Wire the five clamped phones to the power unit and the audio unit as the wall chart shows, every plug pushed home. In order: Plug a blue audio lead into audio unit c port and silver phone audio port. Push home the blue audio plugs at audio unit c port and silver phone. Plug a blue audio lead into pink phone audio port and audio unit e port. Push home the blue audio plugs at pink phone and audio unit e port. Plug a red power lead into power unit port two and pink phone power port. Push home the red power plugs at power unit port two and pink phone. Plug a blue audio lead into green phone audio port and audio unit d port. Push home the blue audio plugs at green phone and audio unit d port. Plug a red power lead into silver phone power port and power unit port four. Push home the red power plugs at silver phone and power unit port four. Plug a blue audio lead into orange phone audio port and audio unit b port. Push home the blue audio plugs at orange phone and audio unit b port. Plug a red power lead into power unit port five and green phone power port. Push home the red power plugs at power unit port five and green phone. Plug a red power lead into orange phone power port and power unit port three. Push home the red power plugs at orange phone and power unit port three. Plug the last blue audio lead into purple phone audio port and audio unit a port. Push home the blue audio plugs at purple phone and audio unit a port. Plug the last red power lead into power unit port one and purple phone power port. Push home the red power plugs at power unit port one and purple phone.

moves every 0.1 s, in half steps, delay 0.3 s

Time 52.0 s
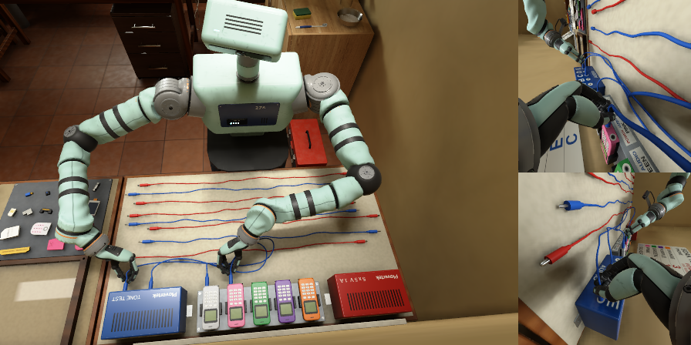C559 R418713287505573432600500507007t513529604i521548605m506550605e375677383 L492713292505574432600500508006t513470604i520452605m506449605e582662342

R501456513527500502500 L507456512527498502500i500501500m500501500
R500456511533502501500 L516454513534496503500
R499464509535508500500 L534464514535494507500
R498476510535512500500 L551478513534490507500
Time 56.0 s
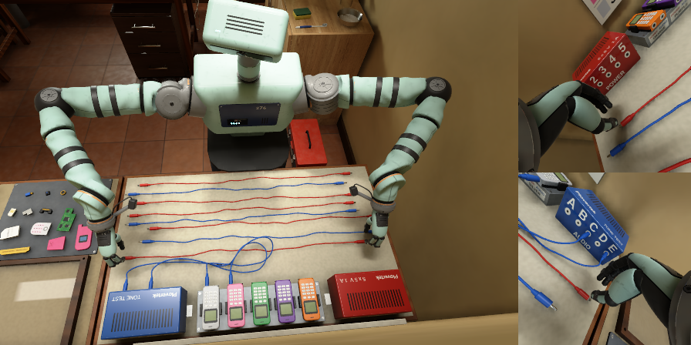C559 R412708303500600501507501400019t513524604i520555606m506555605e373645387 L597708317500600500493500600018t513476604i520445605m505445605e634638399

hold
hold
R499518503498500501500 L501518502
R499540503 L499540503
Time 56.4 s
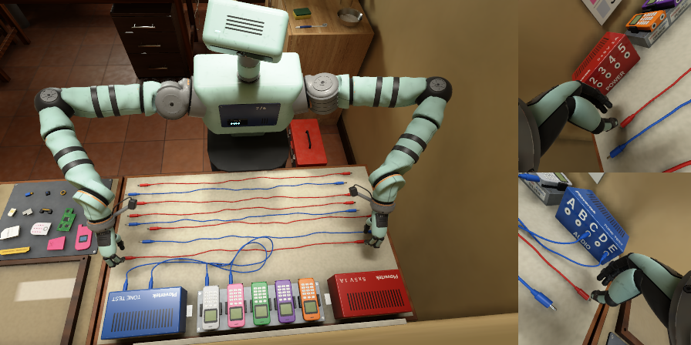C559 R412708303500600501507501400019t513524604i520555606m506555605e373645387 L596708317500600500493500600018t513476604i520445605m505445605e633637398

R501550502 L499550503
R501548502 L499548503
R501538502 L501538502
R501526502e500514489 L501526502
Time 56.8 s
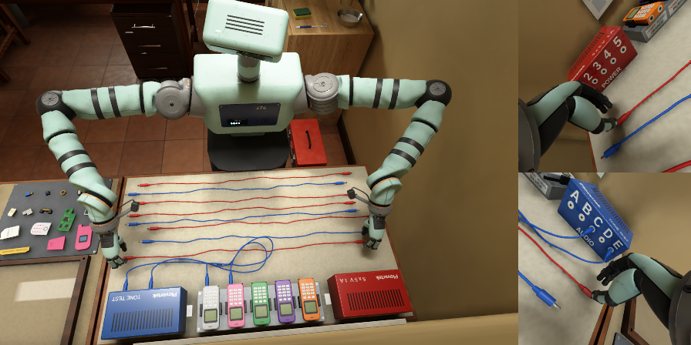C559 R412716303500600500508500400019t513524604i520555606m506555605e372649386 L596716317500600500493500600018t513476604i520445605m505445605e633639396

R500512504 L502512504
hold
hold
Ri500499500 Li500501500
